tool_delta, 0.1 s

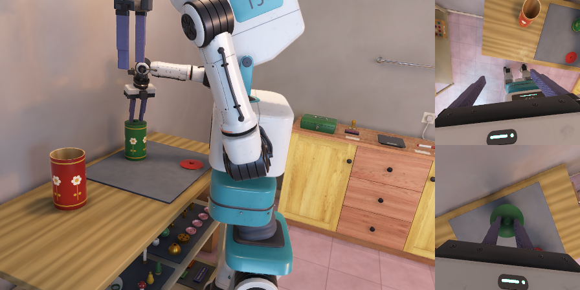R -335 472 1535, -15 97 21, 80 0 60, 36. L -205 122 887, 0 100 0, 6 0 100, 128. Base. Camera 676, 3 35 94, 100 -9 0

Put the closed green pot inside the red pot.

R500500500500500500464 L500500500 B500500500
